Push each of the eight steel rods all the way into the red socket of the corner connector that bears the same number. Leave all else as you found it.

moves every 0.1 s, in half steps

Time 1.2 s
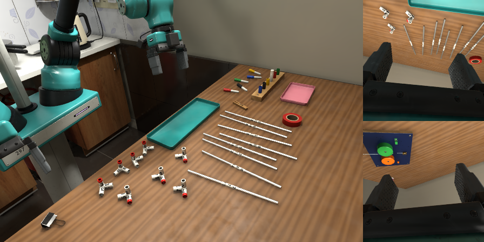C534 R423586328540587472575486564094 L486580435514591462573517566094

R500500500500500500460 L500500500500500500460
R507504505503506500460 L506502498500490503460
R516508510509516498460 L513506491498476507460
R523512515512520495461 L519510489496468511460
R524512516513522497500 L521510487496466511465
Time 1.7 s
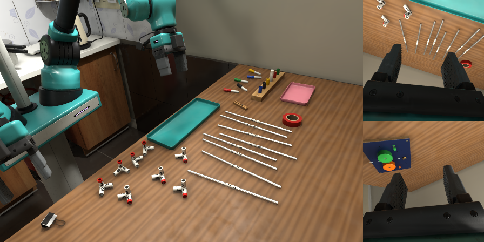C534 R426588331539588473582480554057 L489581433515592463559522578062

R526514515512522498500 L521510487496464511500
R526512515513522497500 L520508486496464511500
R523512515513522497500 L521510487496464511500
R523512515513522497500 L521510487496466511500
R524512516512522495500 L521510487495466510500
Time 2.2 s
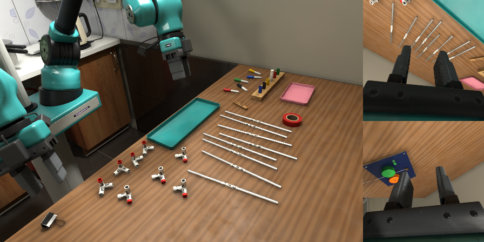C534 R433591335536590476590473533040 L495584429517592465528529591040

R526514515510522497500 L520512486495464510500
R526514515512524498500 L520512486495464510500
R524512516513522497500 L519510489495466510500
R524512516513522497500 L519510489493464511500
R524512516513522497500 L520510486495464510500
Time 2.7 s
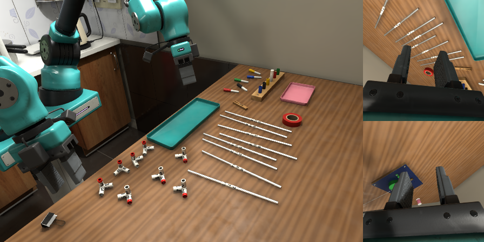C534 R440594339533592479594468510040 L500587426520592467493535593040

R526514518513522497500 L520512486494464508500
R526512515513522497500 L518514487494466508500
R524512513513522497500 L519512489492466509500
R524512516513522497500 L518512487492464509500
R524512516510522497500 L518512487494464508500
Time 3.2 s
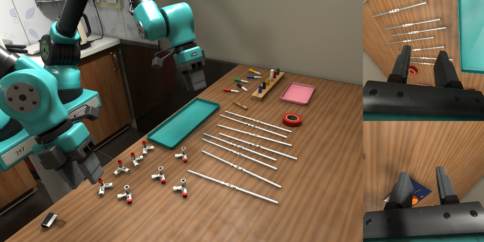C534 R447598343532593483593465486040 L505591422523592468460538583040

R524512516510522497500 L518510487494466508500
R526512515513522497500 L519512489492466509500
R526512515513522497500 L518514490492466509500
R524514516513522497500 L518512487494464508500
R524512516513522497500 L518512487494464508500
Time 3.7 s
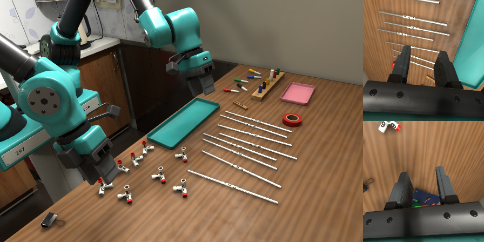C534 R453601347532594487586466463040 L510594419525592471432539562040

R526512515513522497500 L518514487491466508500
R526512515512522498500 L518514490491466508500
R524512516512522498500 L517514489491466508500
R524512516512522495500 L517514489491464508500
R524512516512522495500 L517512489492464506500
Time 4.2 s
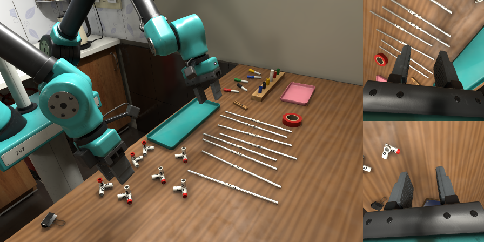C534 R460605351532594491575469442040 L515597416528592472413537533040

R526512515513522497500 L515514487492466506500
R526512515513522497500 L517514489491466508500
R523512515512522498500 L517514489490466506500
R526512515512522498500 L517516489490466506500
R526512515513522497500 L515516487490466506500
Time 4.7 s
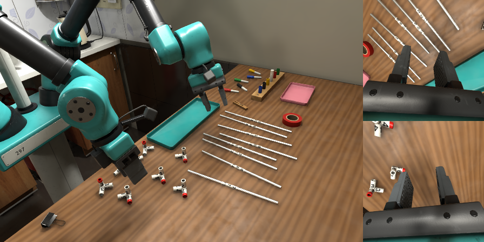C534 R467608355533594495560475424040 L519601413531591473405532500040

R526512515513522497500 L517514489488464508500
R524514516512522495500 L515514487490464506500
R524514516512522495500 L517514489490466506500
R526512515513522497500 L515514487490466506500
R526514515513522497500 L515516490488466508500
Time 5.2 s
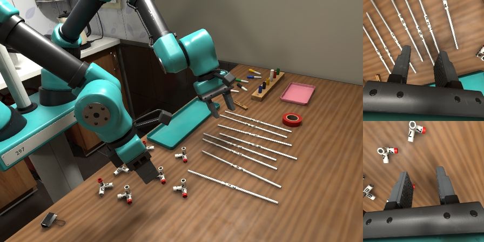C534 R474612360535594499542483411040 L524605409533591475409524466040

R526514515513522497500 L514516488488466508500
R523514515512522498500 L515516490488464505500
R523516515512522498500 L514518488488464505500
R523516515512524495500 L514516488487466506500
R523518515512522495500 L514516488487466506500
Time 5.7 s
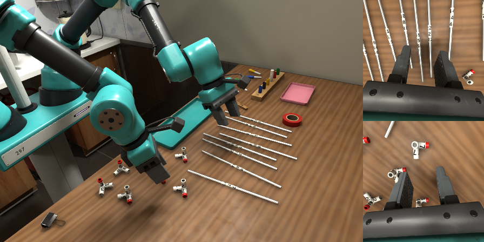C534 R480616364538592501521493403040 L527610406536590476424513436040

R522518513513522497500 L513516491488466505500
R523518512513522497500 L515516490487466506500
R523520512509516498500 L514516488487466506500
R522520513504508499500 L514516488487466506500
R516514510 L509512492490476503500
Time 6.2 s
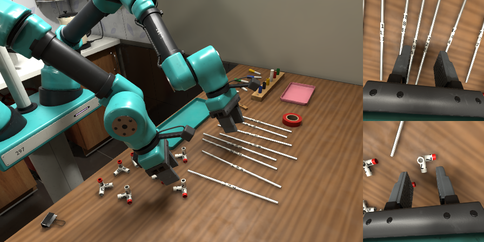C534 R486621367540592503507500400040 L531614403538589477448501415040

L503506497496490501500
hold
L500498500500500500500
hold
R500500500500500500487 L500500500
R510514502
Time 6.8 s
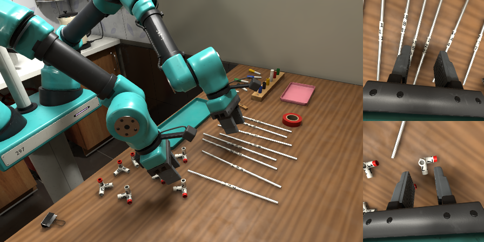C534 R487621367540591503507500400030 L531614403539589477450500414040

R525534505
R526540506
R518530503
R511522501
R510522499
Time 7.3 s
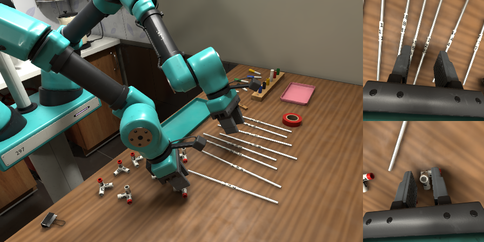C534 R492630368540592503507500400027 L531614403539589477450500414040

R508518501
R506510500
R503504500
hold
R500500500500500500473
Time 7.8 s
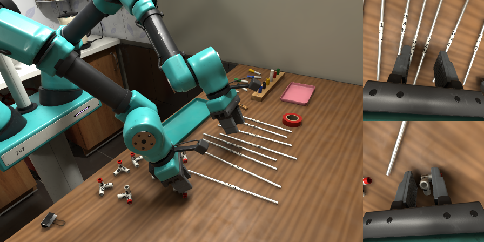C534 R493632368540591503507500400027 L531614403539589477450500414040

hold
hold
hold
hold
hold
R500468500 L491508474
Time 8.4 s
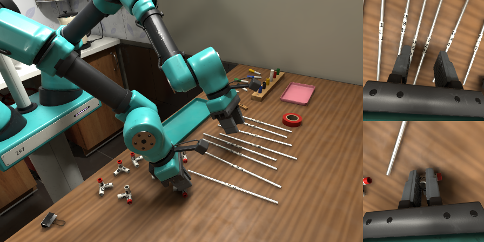C534 R493632368540592503507500400012 L531614403539589477450500414040

R497438497503500500500 L481514450
R488434492511500501500 L477514446
R477448491523502502500 L481512453
R470448486528502502500 L480512454
R466442484534500503500 L479516447
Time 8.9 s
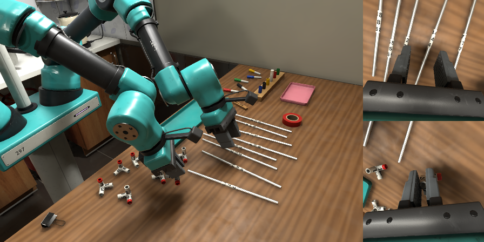C534 R489617366540590515506514401012 L526618390539589477450500414040

R460436481538500502500 L478516443
R455434478540500500500 L476518441
R450442475540500500500 L475518440
R442458468537500500500 L475520440
R444478469530500501500 L480518449
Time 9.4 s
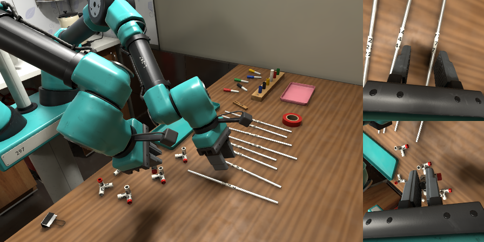C534 R478602361540582542505544410012 L520622376539589477450500414040

R466492479 L489510472
hold
L500498500
hold
R500500500 L500500500
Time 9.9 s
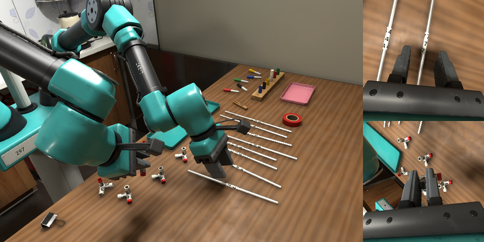C534 R472600357539577550505552415012 L518624371539589477450500414040

L500502500500500500481
L511514491
L524532479501500502500
L524536479
L517526486
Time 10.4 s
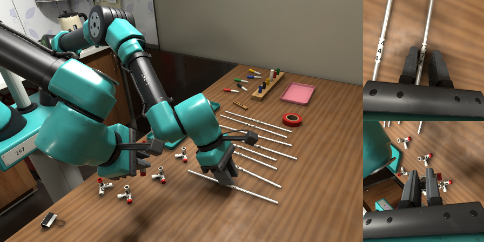C534 R472600357539577550505552415012 L522630367538590478450500414021

L512520492
L509520495
L507516496
L507512496
L503510497
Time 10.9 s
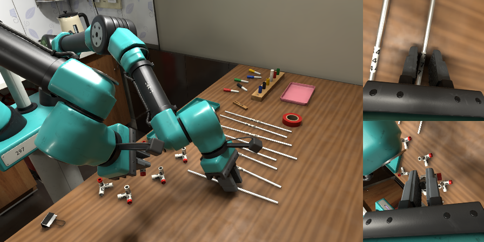C534 R472600357539577550505552415012 L524634366538590478450500414021

hold
hold
L502506499500502500479
hold
hold
hold
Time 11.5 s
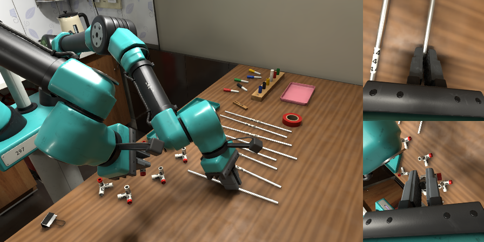C534 R472600357539577550505552415012 L524634366538590478449500414007

hold
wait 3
L485470505499494508500
L470438507500490518500
L457430511499486527500
L448452513502484533500
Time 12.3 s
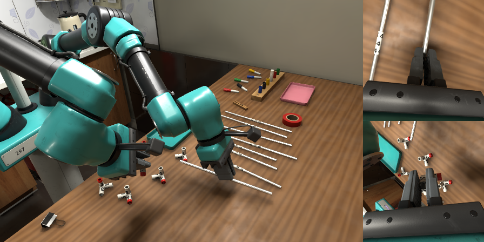C534 R472600357539577550505552415012 L519625367529594479455494411007

L446460514501484536500
L449462514501482536500
L452464515501482536500
L454462513500484537500
L456466514500484537500
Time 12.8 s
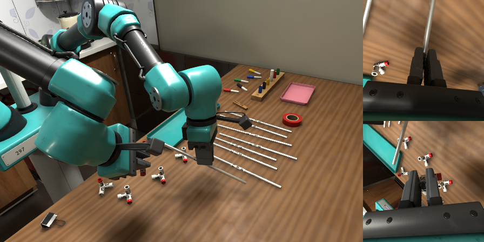C534 R472600357539577550505552415012 L505615371500598482474483405007

L459464517501482536500
L462464517501482536500
L463466515501484536500
L465468517500484537500
R498496501503500500500 L467470517499482535500
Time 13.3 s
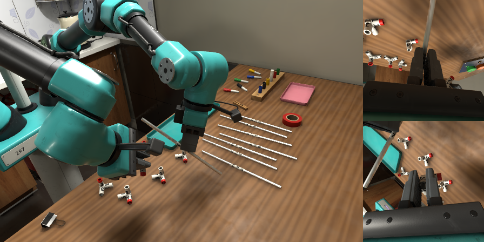C534 R472600357539577550505552415012 L495607375472594481496479402007

R500478513517500501500 L470472520501482536500
R503456521530500501500 L473472521501484536500
R503446529535500501500 L474474519499484535500
R503442529537500500500 L474474522500482537500
R503444529537500500500 L477478522501482536500
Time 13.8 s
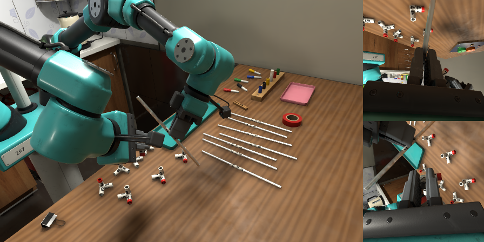C534 R472589363539563567503571430012 L488600381447581474518481403007

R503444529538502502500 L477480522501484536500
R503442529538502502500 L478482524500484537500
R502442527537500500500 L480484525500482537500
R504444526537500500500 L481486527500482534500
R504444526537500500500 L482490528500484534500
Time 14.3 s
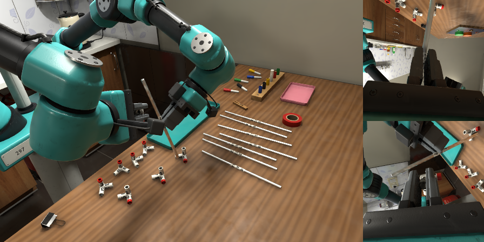C534 R473574370540538584502591458012 L482596387429560464538491408007

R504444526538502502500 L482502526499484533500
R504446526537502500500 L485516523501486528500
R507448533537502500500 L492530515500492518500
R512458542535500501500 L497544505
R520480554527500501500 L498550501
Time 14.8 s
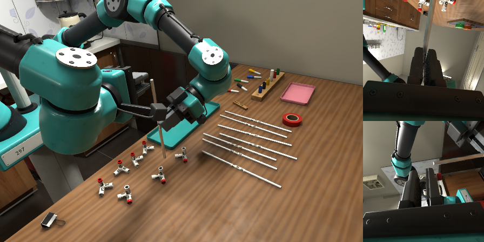C534 R475559379541508591500600491012 L479602392422545457548500412007

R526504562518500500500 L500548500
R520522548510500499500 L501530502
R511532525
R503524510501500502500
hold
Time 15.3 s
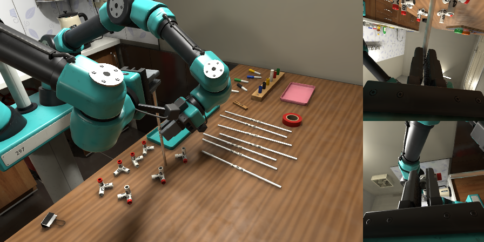C534 R479564389541500591500600500012 L479608392422545457548500412007

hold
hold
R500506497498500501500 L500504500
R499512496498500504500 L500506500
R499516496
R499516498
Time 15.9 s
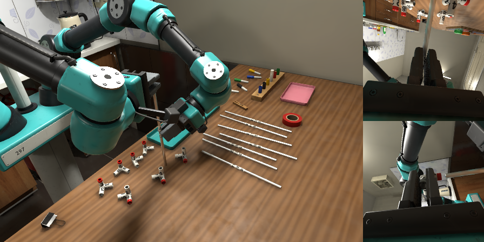C534 R479565389541501591498600500012 L479609392422545457548500412007

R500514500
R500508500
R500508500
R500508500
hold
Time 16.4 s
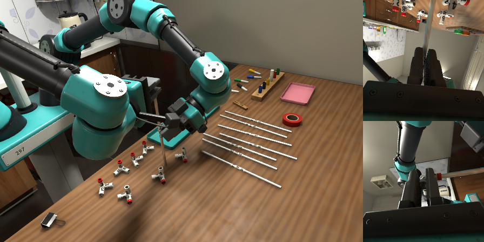C534 R479568389541501591498600500012 L479609392422545457548500412007

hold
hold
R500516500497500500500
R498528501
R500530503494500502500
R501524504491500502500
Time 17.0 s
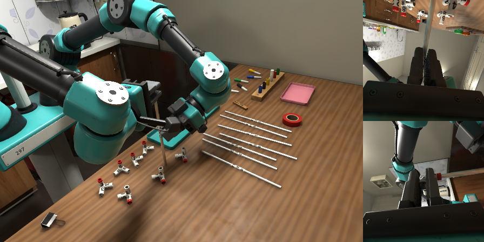C534 R479571389541501591498600500012 L479609392422545457548500412007

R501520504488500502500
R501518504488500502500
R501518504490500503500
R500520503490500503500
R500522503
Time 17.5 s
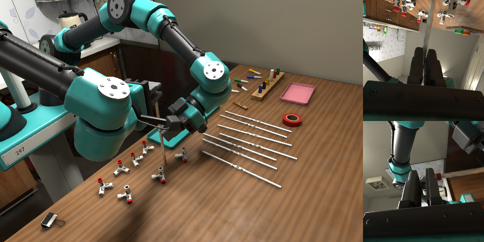C534 R479572390541505591498600496012 L479609392421545457548499412007

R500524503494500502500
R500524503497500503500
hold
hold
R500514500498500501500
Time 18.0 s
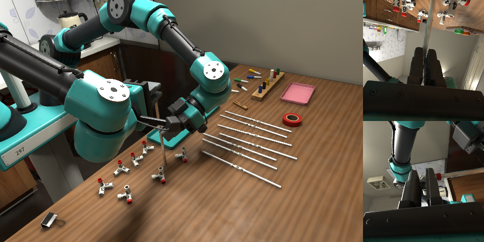C534 R479572390541503591498600497012 L479609392421545457548499412007

R499506498504500502500 L500500497501498502517
R500504500503500500500
hold
L500500500500500500500
R500498503498500501500 L504500502
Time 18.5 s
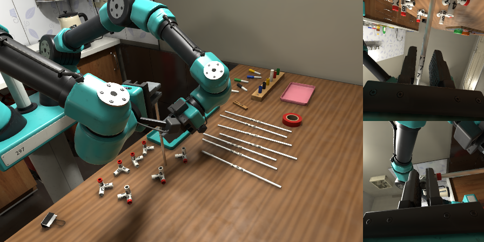C534 R479572389541501591498600500012 L479609392422545457548500412024

R501468520487500500500 L524498513
R504436536474498501500 L546496526500502497516
R507436536467498499500 L552500530500508484500
R508466522465498499500 L544508523499514474500
R509492513465498499500 L541512520498516467500
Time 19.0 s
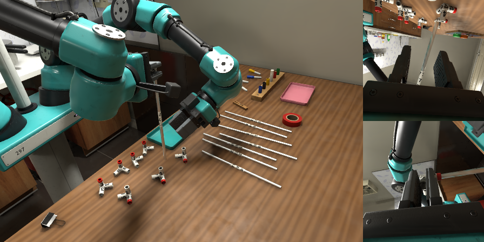C534 R480561396540522589499597477012 L489609397424552461543495410040

R512514508465500499500 L541514520500518466500
R514524501465500499500 L541512520499518464500
R513530500463500500500 L539512522499518464500
R512536498463498500500 L541510520500518466500
R512542495465498499500 L541510520500518466500
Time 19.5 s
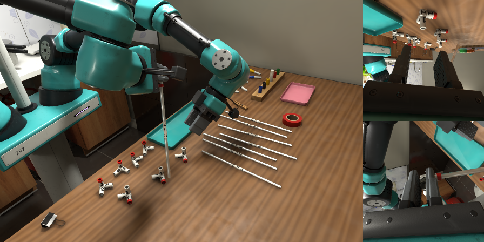C534 R484568396539550577500584446012 L500612403439574472524483404040

R512548492465500499500 L542510519499518464500
R512550490463500500500 L542510519500518463500
R513554484463498500500 L541510520500518466500
R511560482463498500500 L542510519500518466500
R510564478465500499500 L542510519499518464500
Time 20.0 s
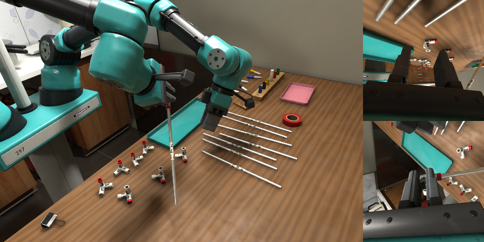C534 R487582393538572558502562421012 L512615409461590479501478402040

R512568474465500499500 L542508519499518464500
R512570468463500500500 L544508521499518464500
R511574464463500500500 L545510519500518466500
R510578460463500500500 L544508518499518464500
R511578454462500498500 L542508519499516464500
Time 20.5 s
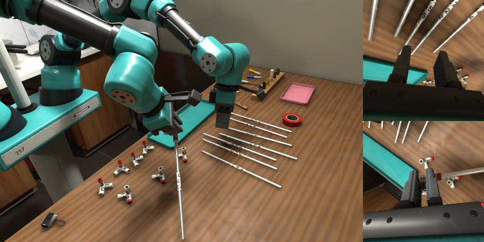C534 R490601384538587531504532405012 L524618414489598482477480405040

R511580448462500498500 L542508519500516466500
R510584441463500500500 L545508519500518466500
R509582443466500500500 L542510519499518464500
R507576449470500499500 L541510518497516466500
R506572466480500498500 L541512518500516466500
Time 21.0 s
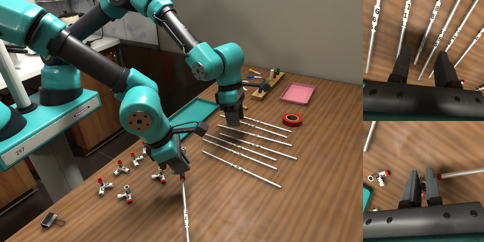C534 R493622370539592503505501400012 L535620419517597481457490410040

R502562487 L541514518500516466500
R500540494 L538514517498514473500
R500524497498500501515 L537516516499512480500
R499508498 L523510509498506488500
L510506505499502496500
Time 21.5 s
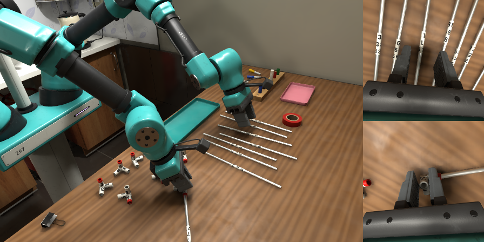C534 R493632368539592500505498400024 L545624423535591477446500416040

hold
hold
hold
R494468500
R490440506500500500513
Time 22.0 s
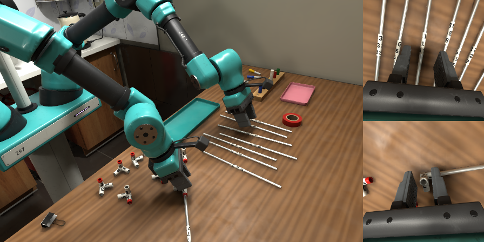C534 R492627368539592500505498400027 L545624423536590477446500416040

R488444542501498504500
R488474578502496512500 L500500500
R488484597502494514500
R488488600503494513500
R489492598502496509500
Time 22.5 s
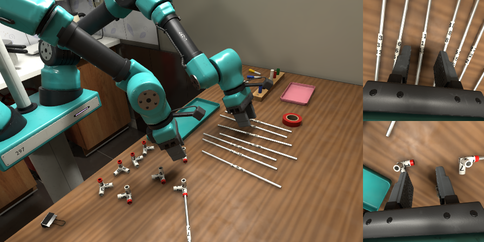C534 R489621388531595503509500400040 L545624423536590477446500416040

R488498591
R493500556
hold
hold
R500500500
